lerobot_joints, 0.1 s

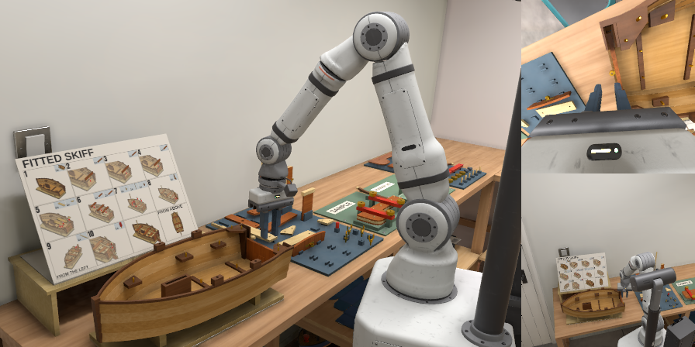R joints 10 16 130 1 34 24, 443 -63 147, 0 1 -100, 56 83 1, 23. Torso joints 528. Camera 46 1097 698, 33 -89 -30, -93 -36 4
{"j1.pos": 9.6, "j2.pos": 15.8, "j3.pos": 129.5, "j4.pos": 0.7, "j5.pos": 34.4, "j6.pos": 24.1, "grip.pos": 21, "t1.pos": 528.1}

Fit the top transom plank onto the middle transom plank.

{"j1.pos": 14.3, "j2.pos": 15.6, "j3.pos": 129.4, "j4.pos": 0.6, "j5.pos": 34.7, "j6.pos": 29.0, "grip.pos": 21, "t1.pos": 528.1}
